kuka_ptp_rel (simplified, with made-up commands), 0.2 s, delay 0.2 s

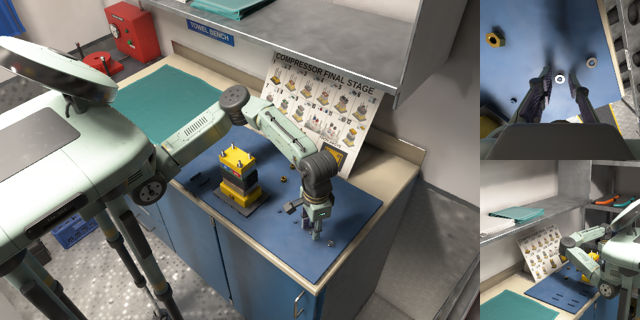R joints 8 108 84 100 -109 -93 -80, 474 -433 35, 1 0 -100, -49 -87 0, 30. Torso joints 618. Base. Camera -47 -758 912, 47 54 -70, 70 -71 -9

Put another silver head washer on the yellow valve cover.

PTP_REL {A1 0.06, A2 0.06, A3 0.04, A4 0.03, A5 0.03, A6 -0.03, A7 -0.06}
GRIP(9.0)
